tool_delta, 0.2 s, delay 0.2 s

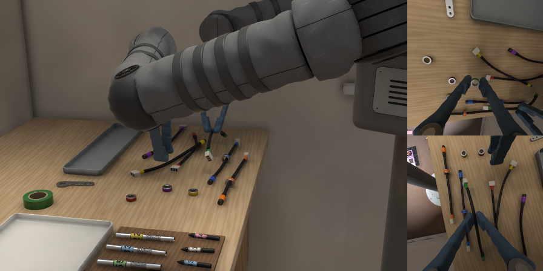R 20 432 1340, -6 96 -29, -97 1 25, 6. L -96 446 1207, 5 98 19, 27 -19 94, 20. Camera 1295, 0 32 95, 100 1 0

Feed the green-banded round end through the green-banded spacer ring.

R509495452503514540494 L471504449459499499480
